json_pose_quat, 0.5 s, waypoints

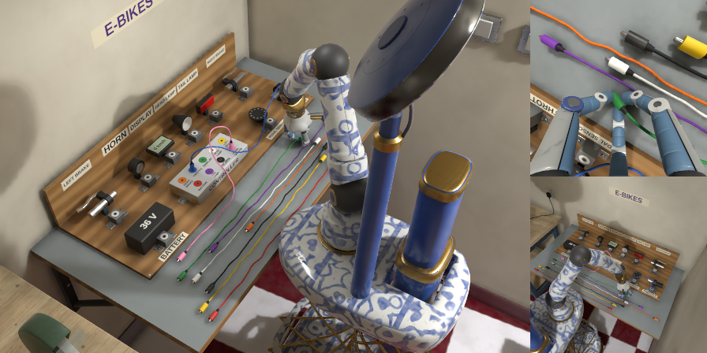R 376 -301 19, -1 -27 -96, 7 96 -27, 13, tips 0 -17 146, 11 6 146, -12 7 146. Base. Camera -337 1016 1387, 38 -58 -72, -84 -54 -1
{"arm": {"position": [0.376, -0.301, 0.019], "rotation": [0.002, -0.034, -0.990, 0.139], "gripper": 0.013, "thumb": [0.000, -0.017, 0.146], "index": [0.011, 0.006, 0.146], "middle": [-0.012, 0.007, 0.146]}, "base": [0.000, 0.000, 0.000]}

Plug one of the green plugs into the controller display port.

{"arm": {"position": [0.376, -0.301, 0.023], "rotation": [0.003, -0.034, -0.990, 0.137], "gripper": 0.001, "thumb": [0.000, -0.007, 0.142], "index": [0.000, 0.000, 0.140], "middle": [-0.001, 0.000, 0.140]}}
